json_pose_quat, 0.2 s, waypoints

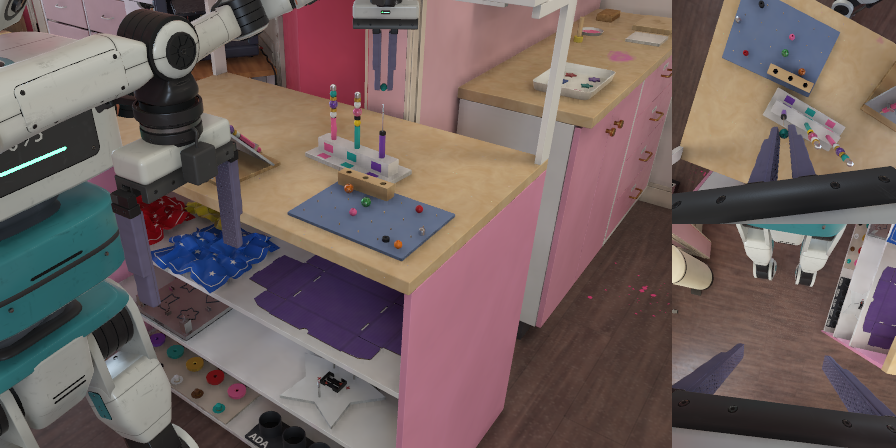R 371 37 235, 0 0 -100, 0 100 0, 128. L 223 753 217, 0 0 -100, -88 -47 0, 15. Base. Camera 853 -380 665, -47 71 -52, 84 55 -1
{"right": {"position": [0.371, 0.037, 0.235], "rotation": [0.000, 0.000, 1.000, 0.000], "gripper": 0.128}, "left": {"position": [0.223, 0.753, 0.217], "rotation": [0.001, 0.857, -0.515, 0.000], "gripper": 0.015}, "base": [0.000, 0.000, 0.000]}

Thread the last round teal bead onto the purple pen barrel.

{"left": {"position": [0.224, 0.753, 0.204], "rotation": [-0.025, 0.857, -0.515, 0.016], "gripper": 0.011}}
